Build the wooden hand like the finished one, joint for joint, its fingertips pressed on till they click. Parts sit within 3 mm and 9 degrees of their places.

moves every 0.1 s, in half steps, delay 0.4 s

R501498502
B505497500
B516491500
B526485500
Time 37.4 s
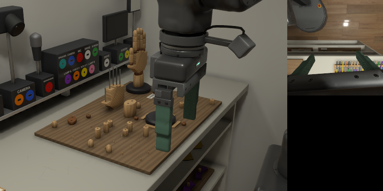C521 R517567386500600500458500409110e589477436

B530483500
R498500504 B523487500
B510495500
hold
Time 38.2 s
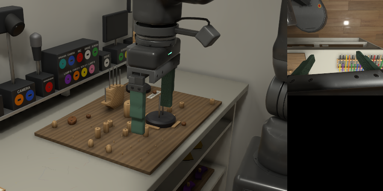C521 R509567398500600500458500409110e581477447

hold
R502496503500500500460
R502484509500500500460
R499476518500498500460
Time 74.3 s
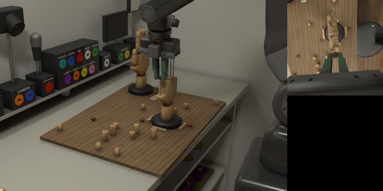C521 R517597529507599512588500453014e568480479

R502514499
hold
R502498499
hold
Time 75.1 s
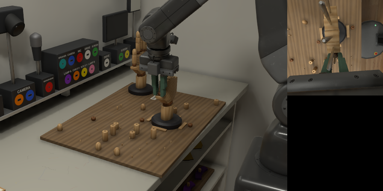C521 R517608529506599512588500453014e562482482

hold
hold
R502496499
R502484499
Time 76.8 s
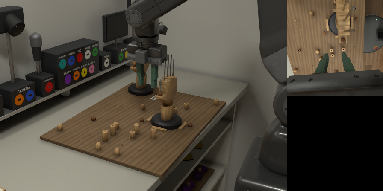C521 R505605525504600506588499453034e558484481

R498554497
R500534497500500503500
R502514499
hold
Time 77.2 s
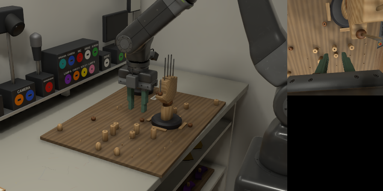C521 R500623523501600500588499453034e545492487

hold
R502516499
R502534499
R502538499
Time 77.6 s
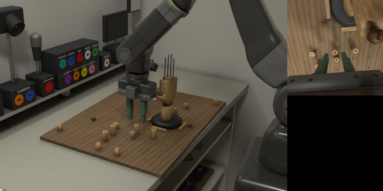C521 R500628522500600500588500453034e542494488

R503528500
R503514500
hold
hold
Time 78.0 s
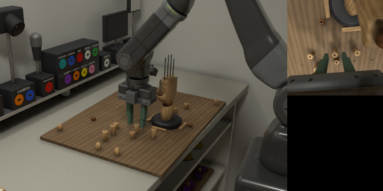C521 R500634522500600500588500453034e538497489

R502500499500500500466
hold
hold
hold
hold
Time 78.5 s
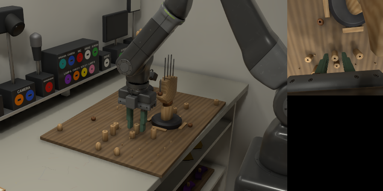C521 R500636522500600500588500453034e536498490

hold
R502496499
R502482499
R502466499
R504444502
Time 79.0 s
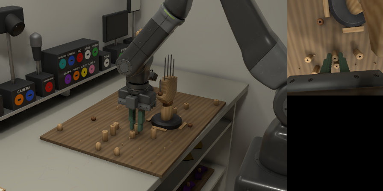C521 R500636522500600500588500453017e536498490

R510426503
R518412507
R524404509
R528402511
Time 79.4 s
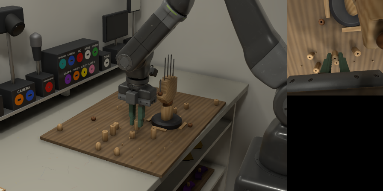C521 R500629522500600500588500453017e541494488

R533406510
R535408513
R537408515
R535412513
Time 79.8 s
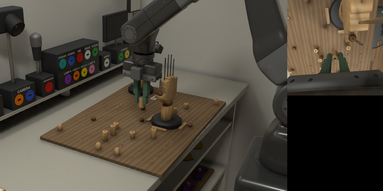C521 R505608524499600500588501453017e557484483

R534422512
R530444510
R524466509
R514494505
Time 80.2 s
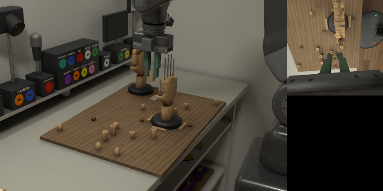C521 R512588528499600500588501453017e573478478

R507514502
R503514500
hold
hold
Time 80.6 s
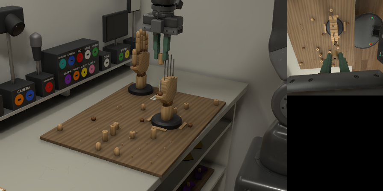C521 R518580530500600500588500453017e579477476

R499516498
R500534500
R500540500
R500536500
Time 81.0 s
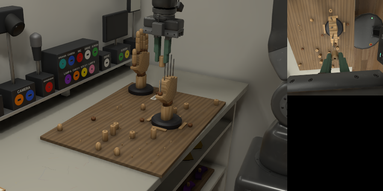C521 R518582530500600500588500453017e578477477

R500530500
R502528499
R502538499
R502546499
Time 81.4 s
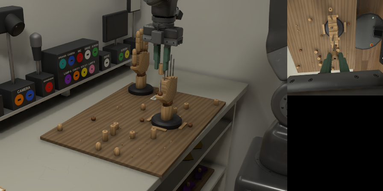C521 R517590530500600500588500453017e574478479

R502540499
R502528499
R502514499
hold
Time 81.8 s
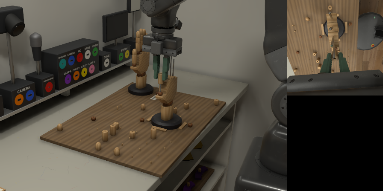C521 R517598530500600500588500453017e570480482

hold
hold
R502498499500500500517
hold
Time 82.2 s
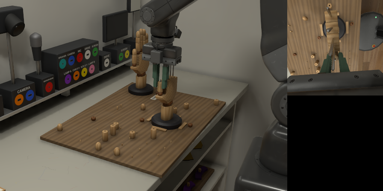C521 R518602530500600500588500453017e567481483

hold
hold
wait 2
R502490499
R502474499
